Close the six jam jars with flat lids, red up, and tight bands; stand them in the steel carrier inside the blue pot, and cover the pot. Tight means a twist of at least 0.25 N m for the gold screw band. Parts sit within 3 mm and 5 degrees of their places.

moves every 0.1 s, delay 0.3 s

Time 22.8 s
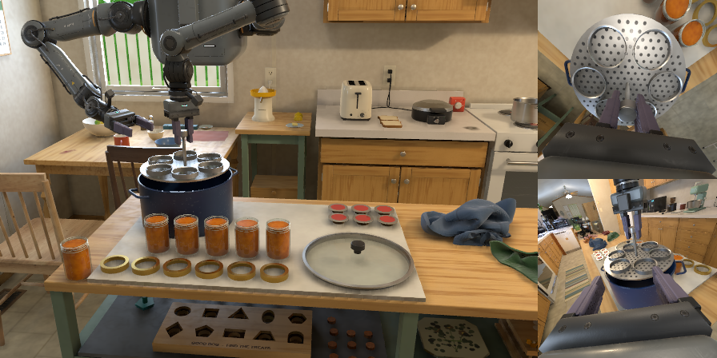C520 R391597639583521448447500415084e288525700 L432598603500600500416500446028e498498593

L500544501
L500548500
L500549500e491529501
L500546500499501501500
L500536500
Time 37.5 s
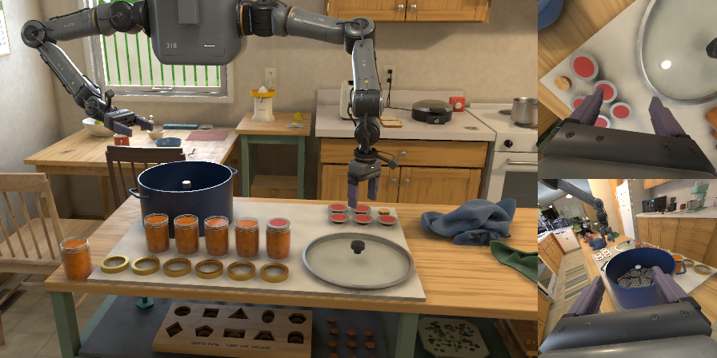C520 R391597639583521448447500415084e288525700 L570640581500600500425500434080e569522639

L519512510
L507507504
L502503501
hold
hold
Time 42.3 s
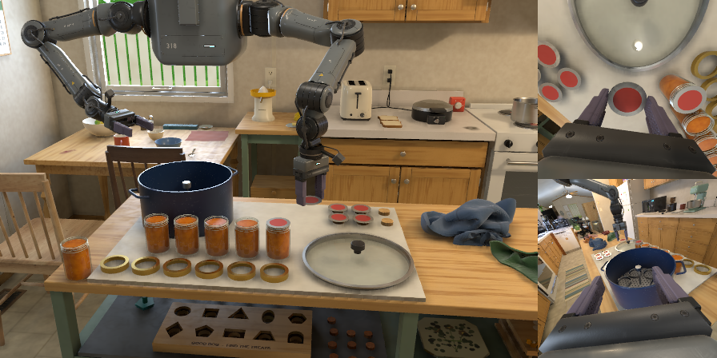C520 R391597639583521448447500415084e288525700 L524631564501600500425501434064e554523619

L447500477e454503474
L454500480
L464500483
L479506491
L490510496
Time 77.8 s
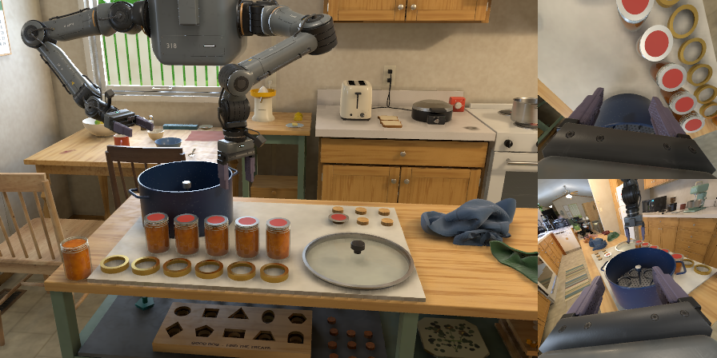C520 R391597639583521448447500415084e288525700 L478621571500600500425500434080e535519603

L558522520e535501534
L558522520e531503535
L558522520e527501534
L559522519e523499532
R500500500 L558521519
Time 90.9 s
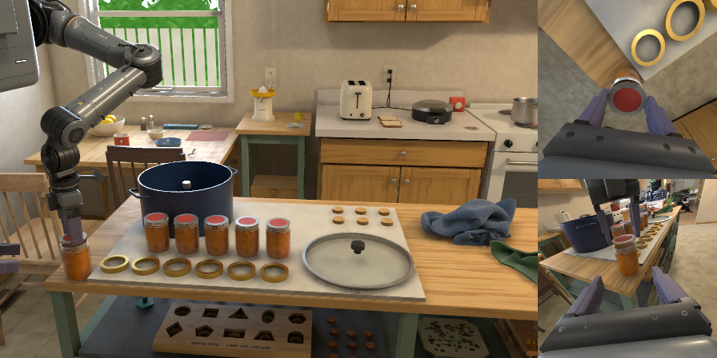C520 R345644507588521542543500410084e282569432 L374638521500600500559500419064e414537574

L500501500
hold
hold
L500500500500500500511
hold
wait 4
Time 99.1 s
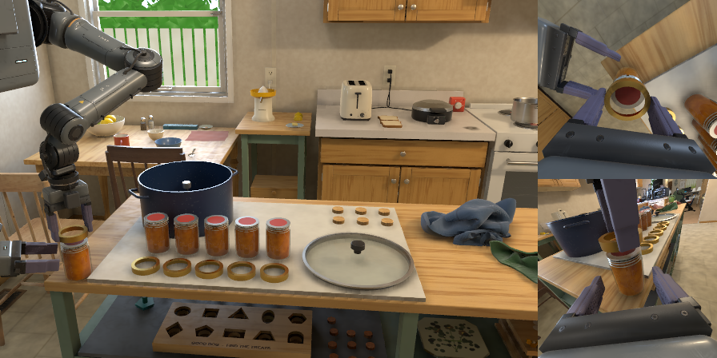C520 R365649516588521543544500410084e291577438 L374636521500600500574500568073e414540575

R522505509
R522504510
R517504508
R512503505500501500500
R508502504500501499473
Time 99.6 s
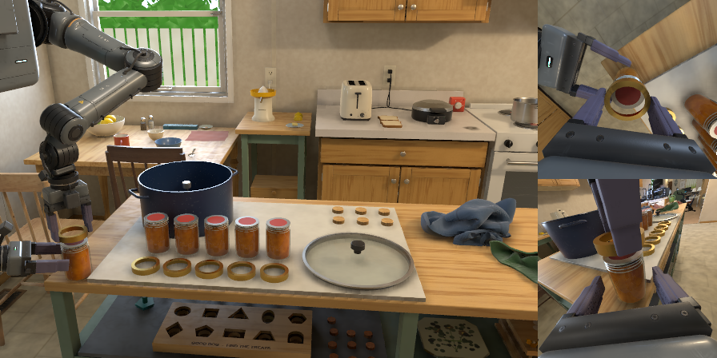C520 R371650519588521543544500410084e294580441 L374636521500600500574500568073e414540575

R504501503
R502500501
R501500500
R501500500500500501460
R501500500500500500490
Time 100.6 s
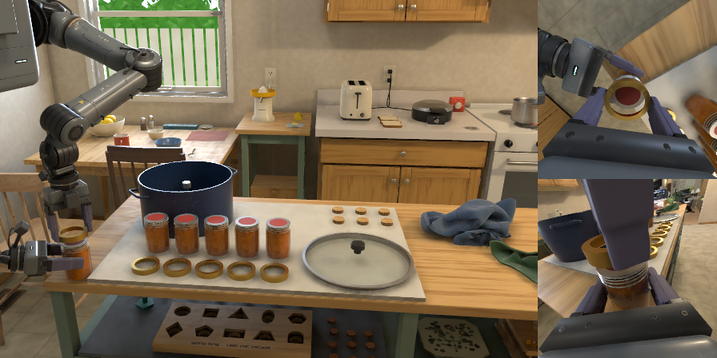C520 R377652522589520542543500410068e297583444 L374636521500600500574500568073e414540575

hold
L500505500
L500510501
L499512501
L500511500
L500507499
L500503500
L500502500
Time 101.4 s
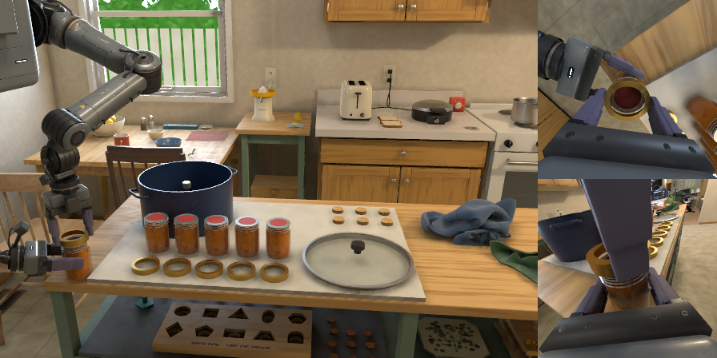C520 R377652522589520542543500410068e297583444 L374640521500600500574500568073e413542576

hold
hold
R501500500500499500500 L500502500499504500500
R500500500500498500500 L500502500499510500500
R500500501500496500500 L499502500500523501500
R500500501500494500500 L499502500500537501500e502487491
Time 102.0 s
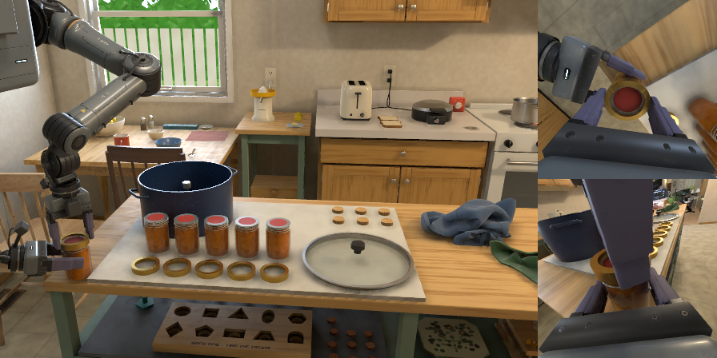C520 R377652522589520542543500410068e297583444 L374641521500600500574500568073e413543576

R500500501500493500500 L499502500500547500500
R500500502500492500500 L499502500500552500500
R500500502500491500500 L499502501500554500500e500480486
R500500501500491500500 L499502500500554500500e499486489
R501500501500491500500 L499501500500555500500e499497496
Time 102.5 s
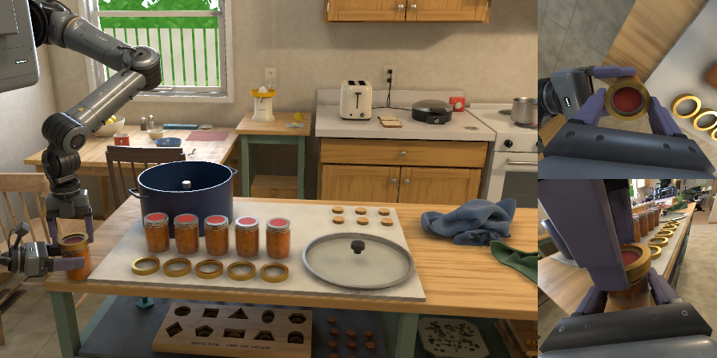C520 R377652522585520549550500413068e299582441 L374641521500600500598500521073e414538573

R501500501500492500500 L500501501500554500500e500502501
R501500501500492500500 L500501500500554500500e499502500
R500500501499492500500 L499501501500554500500e499499498
R500500501499492500500 L499501500500554500500e499501499
R500500500500491500500 L499501500500554500500e500504502
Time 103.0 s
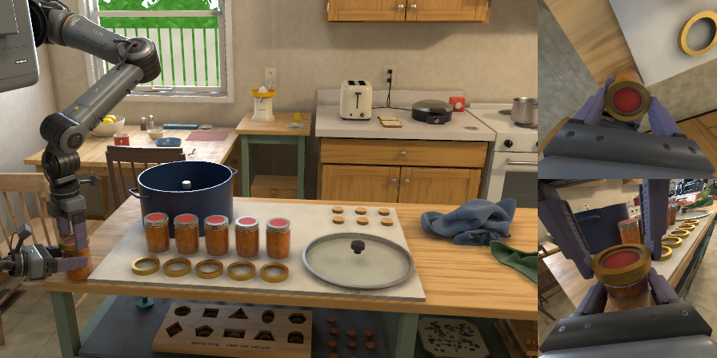C520 R377652523576520562563500422068e304579435 L374642521500600500568500427073e414533569

R500500500500491500500 L499501499500554500500e500501500
R501500500500492500500 L500501500500554500500e500500500
R501500501500492500500 L500501500500554501500e500499500
R501500501500492500500 L500501501500554500500e500500500
R500500501500492500500 L500501500500554500500e500504502
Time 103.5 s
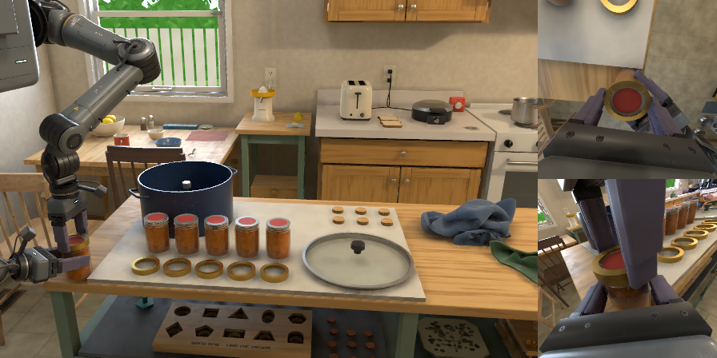C520 R376652524565520573575500434068e310576431 L374642521500600500472500404073e413533569

R500500501500492500500 L500501500500554500500e500502501
R501500501500492500500 L500501500500554500500e500500500
R501500501500492500500 L500501500500554500500e500500500
R501500501500492500500 L500501500500553500500e500501501
R501500501500491500500 L500501500500554500500e500502502
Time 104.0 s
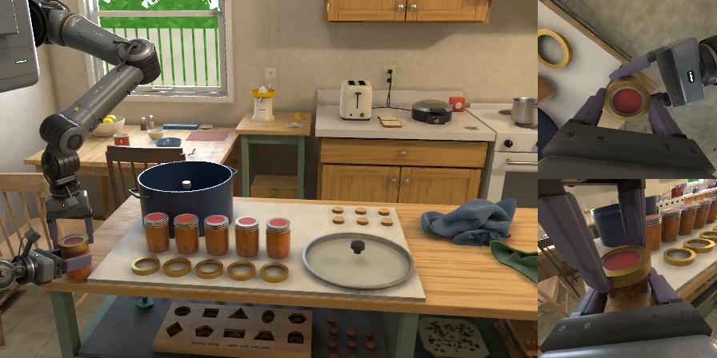C520 R376652524553520582584500446068e315573428 L374642521501600500403500475072e414533569

R501500500500491500500 L500501500500554500500e500501501
R501500500499492500500 L500501499500554500500e499499498
R500500500499492500500 L500501500501554500500e499501499
R500500500500492500500 L500501500500552500500
R501500500500493500500 L500501500500546500500e499490492
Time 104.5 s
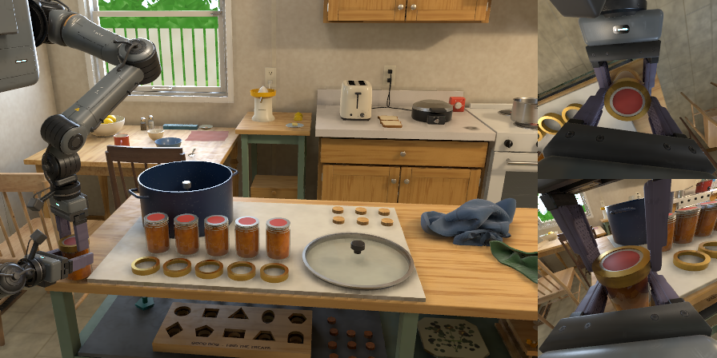C520 R375652524539520590592500461068e322571427 L374643521500600499429501570072e414533569

R501500500500495500500 L500500500500539500500
R500500500500497500500 L499500500500525500500
R500500500500498500500 L500500500500513500500
R500500501500497500500 L499500500500507500500
L500500500500504500500
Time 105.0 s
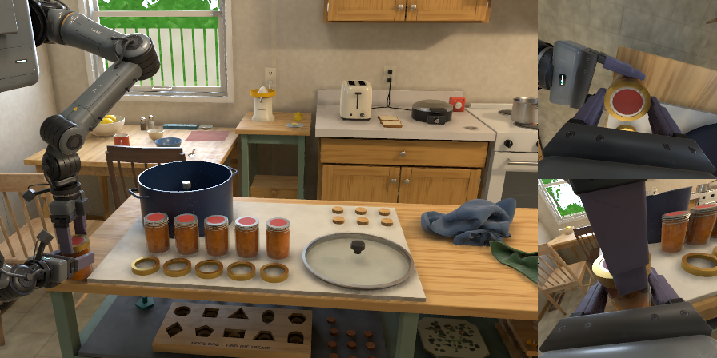C520 R375652524527521594596500473068e328569426 L374643521500600499511501599073e413530566

hold
hold
R500500502500497500513
hold
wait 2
R500500501
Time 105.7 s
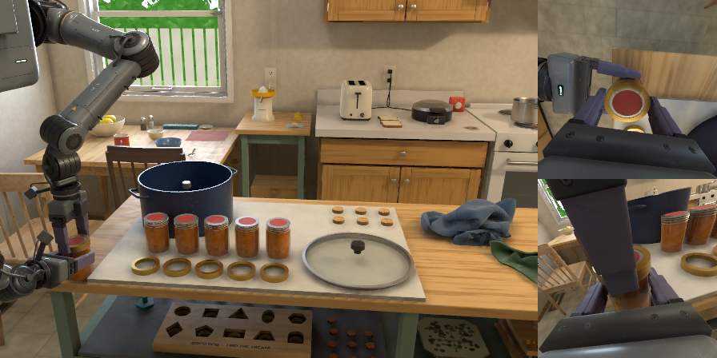C520 R375652524527521594596500473068e328570426 L374643521500600500521500598072e413529566

hold
R499500498 L500498500
R498499495 L500495500
R497497489 L501484500
R496494482500501500500 L502470502500499500500
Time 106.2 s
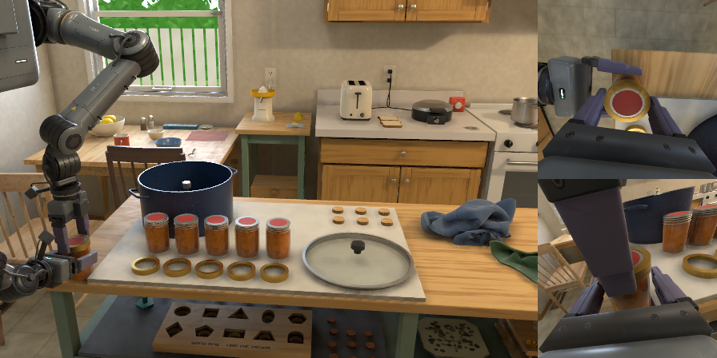C520 R375652524525521595597500475081e329569426 L374643521500600500523500597072e413528565

R498491484500506500500 L507460509500496500500
R503489495500513500500 L513454521500492500500
R510488512500523500503 L519453533500488500500
R518487525500533499500 L524456539500485500500
R520487529500538500500 L526458542501483500500
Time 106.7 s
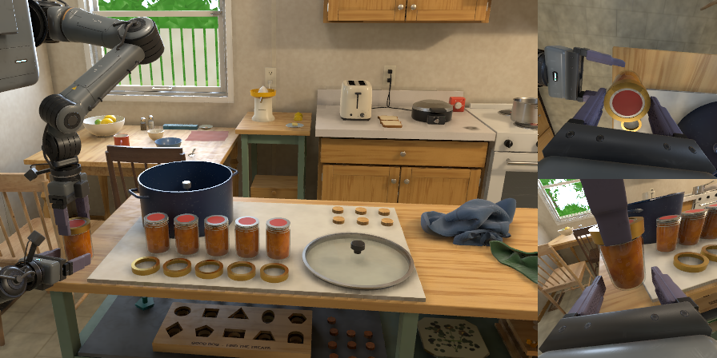C520 R374648517531521593595500469081e326566422 L376629524500600499519501598072e416520568

R520487529501538500500 L526459543501483500500
R517490524500533500500 L527463544500482500500
R511493518500524500500e484526541 L529468547500481500500
R507495510500514500500 L531476548500481500500
R503498504500506500500 L532486549500480500500
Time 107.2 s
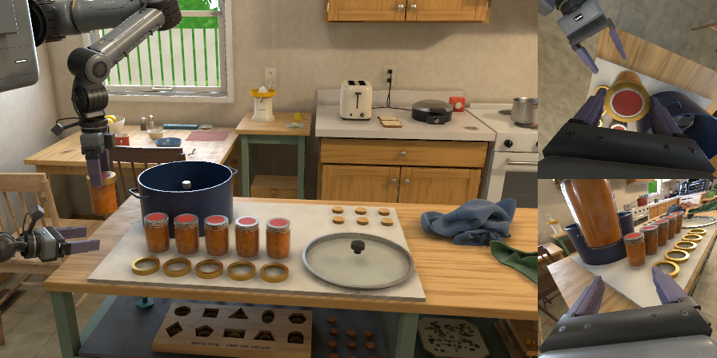C520 R384641532582521554555500417084e305581438 L391603549500600499485501599072e424498604

R501500501500502500500 L531494550501480500500
R500500501 L530498551501480500500e476500560
L528499546500482499500e475501551
L523499538500485499500e478503539
L517500526500490500500e484503525
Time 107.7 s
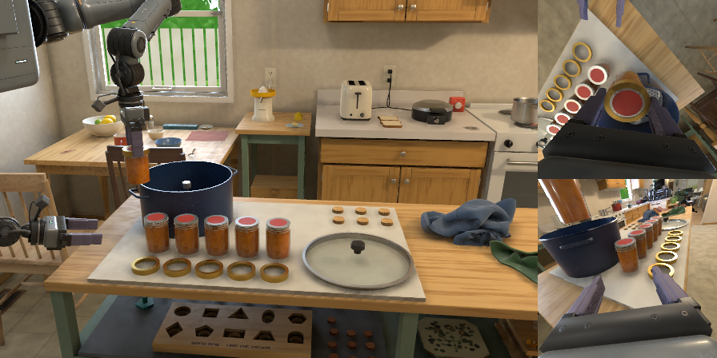C520 R386640534588521543544500410084e303585445 L406596574500600500453500588072e418494635

L509501514500495500500
L504501505500498500500
hold
L500500500
hold
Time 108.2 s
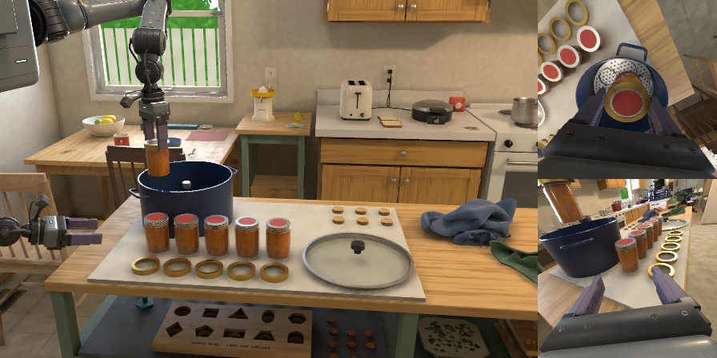C520 R386640535588521543544500410084e303585446 L415597589500600499436501576072e407495655

hold
hold
L500502499
L500508499
L500521499
L500534499e507528494
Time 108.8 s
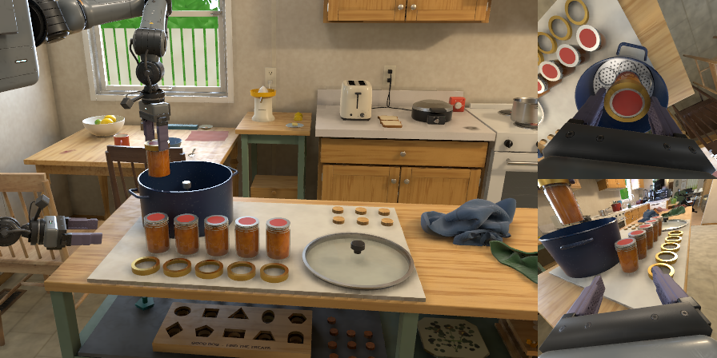C520 R386640535588521543544500410084e303585446 L415598589500600499435500576072e407496655

L500543500501500500500
L499546501
L500546501
L500543500
L500534500
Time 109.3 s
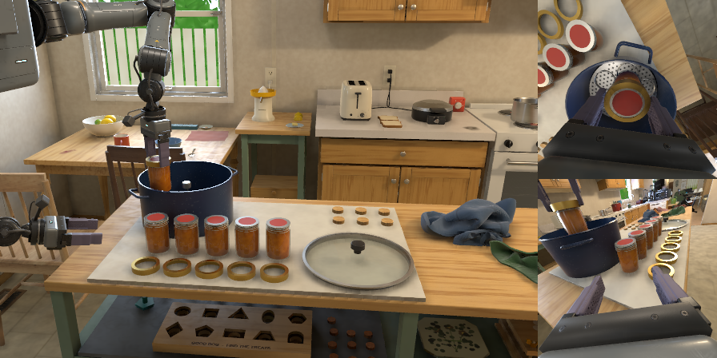C520 R386640535588521543544500410084e303585446 L415612589500600500435500576072e411506652

L500524500
R501500500 L501515500
L501509500
L500505500
L500502501
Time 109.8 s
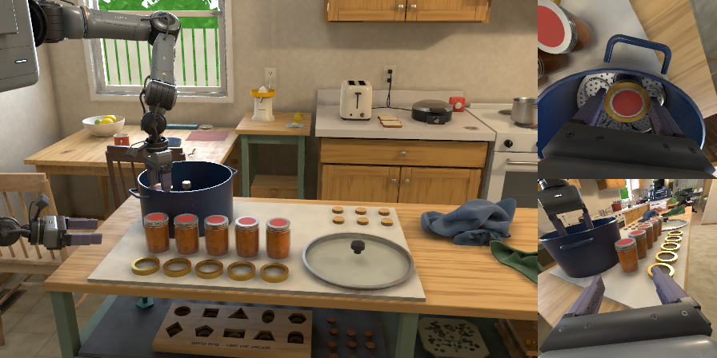C520 R386640535588521543544500410084e303585446 L415634589500600500435500576072e413519647

hold
L500501500
hold
hold
L500502500500500500510
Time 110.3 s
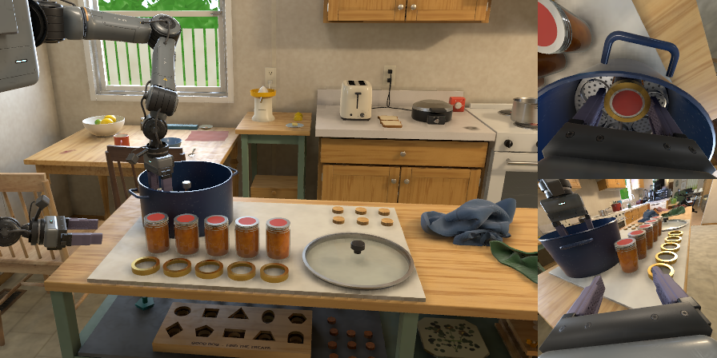C520 R386640535588521543544500410084e303585446 L415637589500600500435500576072e413520647

L500502500500500500506
hold
hold
hold
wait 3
L500496500
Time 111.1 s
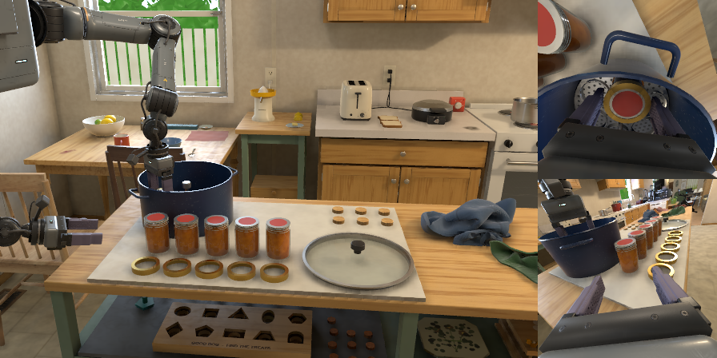C520 R386640535588521543544500410084e303585446 L415638589500600500435500576078e413521646

L500490500
L500478501e499485504
L500467500501499500507e499480505
L500463495501494500500e501478503
L500465488500487500500
L501475475500475500500
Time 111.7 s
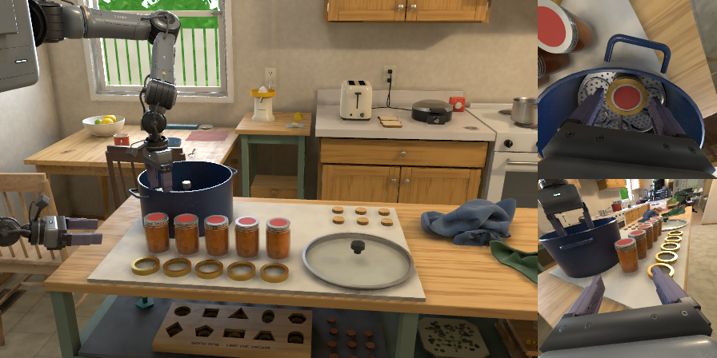C520 R386640535588521543544500410084e303585446 L415630589501600500435500576078e413517648

L501487463500462500500
L501495454500453501500
L501499451500449500500
L501500449500447500500e515510453
L501501449500447500500
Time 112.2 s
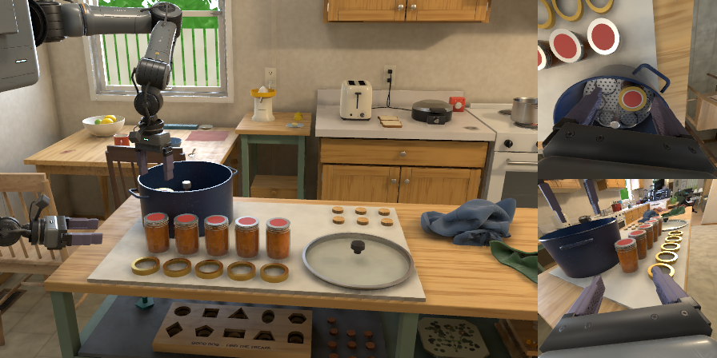C520 R386640535588521543544500410084e303585446 L415617576500600500408500538085e417511642

L501501450500448500500
L501505450499448500500
L501517450500448499500
L501528452500449499500
L500539459499457500500
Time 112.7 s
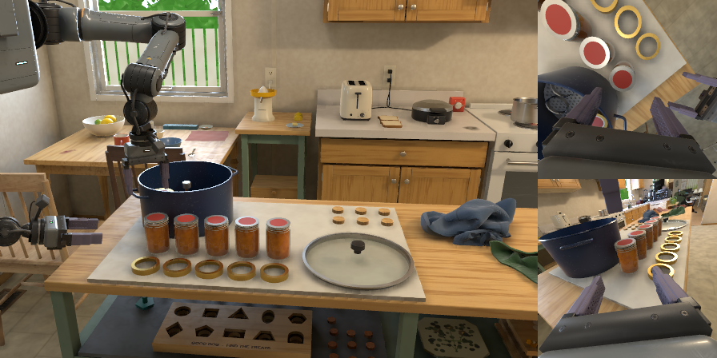C520 R386640535588521543544500410084e303586445 L416617548499600500418500443085e424518616

L501546469500467500500
L501548482500480499500
L501546493500491499500
L501537500e490517492
L501526501e493510495
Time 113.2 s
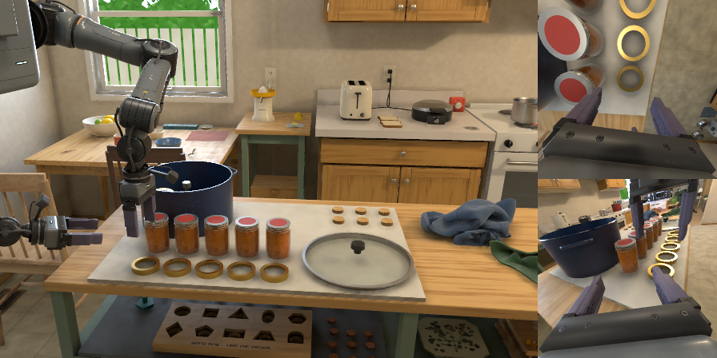C520 R386640535588521543544500410084e303586445 L417636526499600500483500402085e421535593

L501514500
hold
L501500500
hold
hold
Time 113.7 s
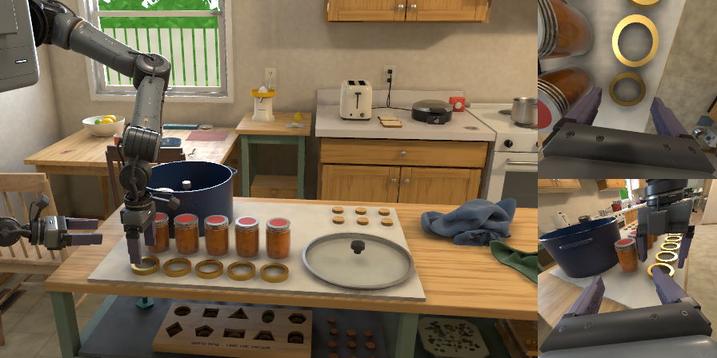C520 R386640535588521543544500410084e303585446 L417651525499600500487500401085e416544588

hold
L502505501
L503510501
L501515500
L500519500
L499517500499500500500
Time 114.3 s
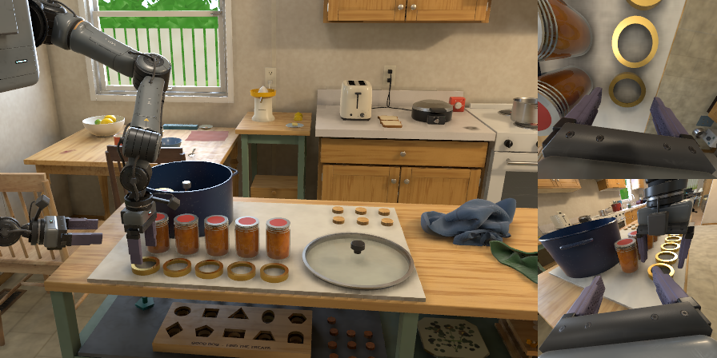C520 R386640535588521543544500410084e303585446 L418653525500600500487500401085e415545588

L500511500499500499477
L501506500
L500503500
hold
hold
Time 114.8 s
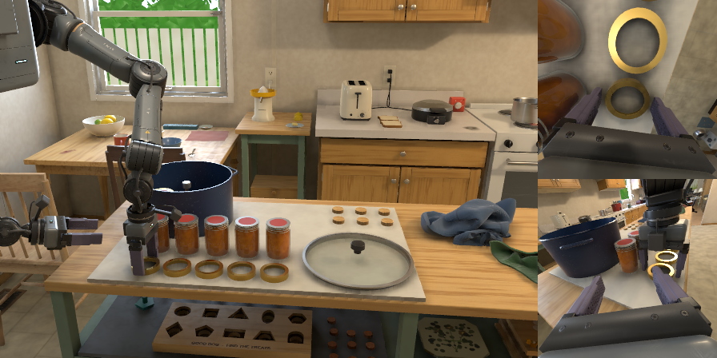C520 R386640535588521543544500410084e303585446 L418660525500600500487500401085e413549586

L500501500500500500490
L500501500500500500490
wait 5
L500497500
L500491500
L500479500
L500467500
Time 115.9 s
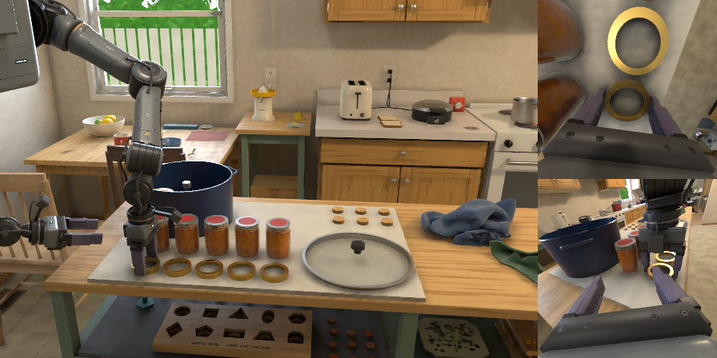C520 R386640535588521543544500410084e303585446 L418661525500600499487500401073e413549586

R504500502 L500458502501496501500
R509502504 L500454504500488501500
R521505510 L500460508500475500500
R532508516 L500469511501462500500e507485514
R540509519500501500500 L500482513501454501500e506487512
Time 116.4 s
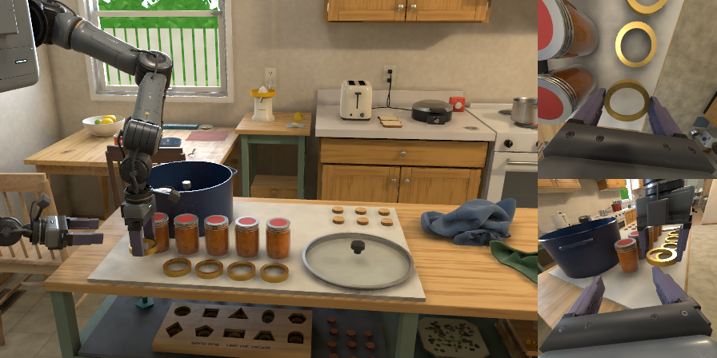C520 R387640535588521543544500410084e304585446 L417644525500600499492499400073e417543590

R541509519 L500492514500450501500e504492512
R533508516 L498499515500448500500e502498515
R523506511 L499499514500448500500e502497513
R512503504 L499500514500448501500e501499514
R504501502 L499500514500448500500e501498513
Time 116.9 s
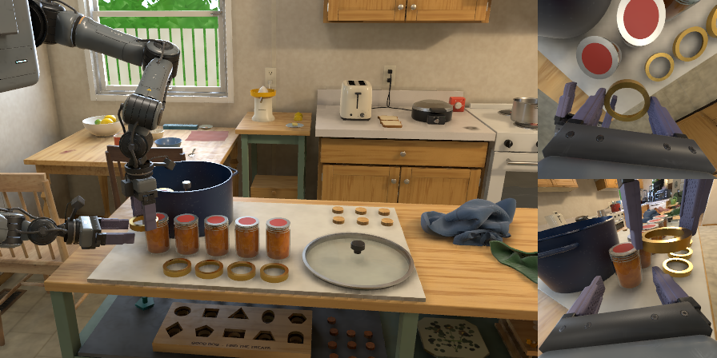C520 R406644544588520542543500410084e314590457 L417633532500600500566500425073e421536599

L498501514500448500500e500500514
L500501515500448500500e499502516
L500500515500449501500e499501515
L499500514500449500500e498503515
L499500513500449500500e497506516
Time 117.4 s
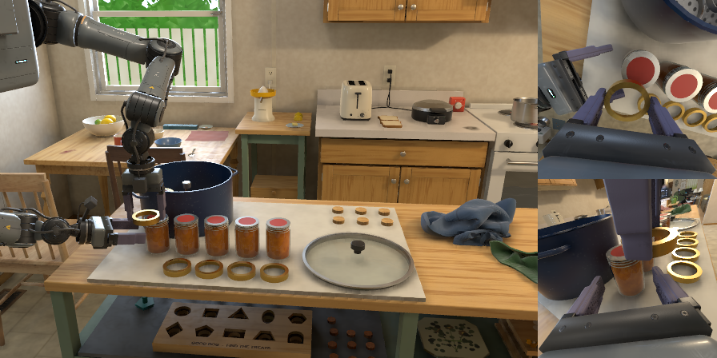C520 R410646546588521542543500410084e318592461 L417633540500600500599500515073e421535606

L499500513500452500500e496508516
L499500511500461500500e496507514
L500500508500472500500
L500500504500485500500
L500500501500495500500
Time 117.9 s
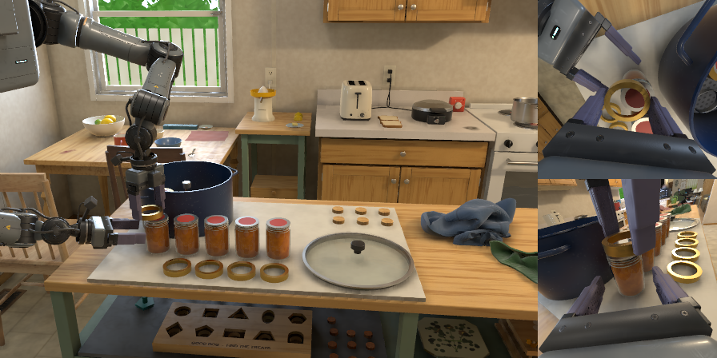C520 R410646547588521542543500410084e318592461 L416633548500600500547500588073e420538615

L500500500500499500500
L500500500500499500500
hold
hold
R503501501
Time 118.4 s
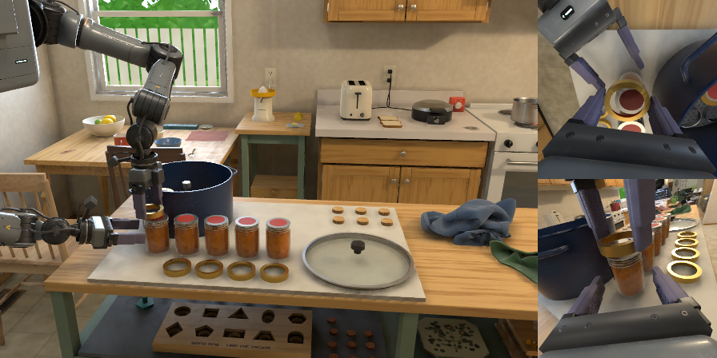C520 R410646546588521542543500410084e318591461 L416633549500600500528500596073e419539618

R508502503
R516503507
R521504510
R520505510
R516504508
R512503505
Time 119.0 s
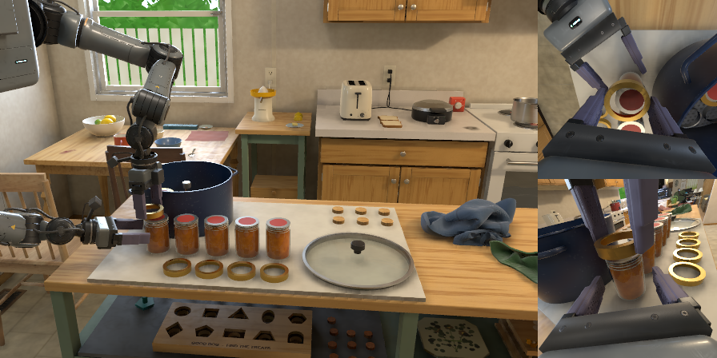C520 R414647548588521542543500410084e321592464 L416633549500600500528500596073e419539618

R508502504500500500473
R505502502
hold
R501500500
R500500500500500500460
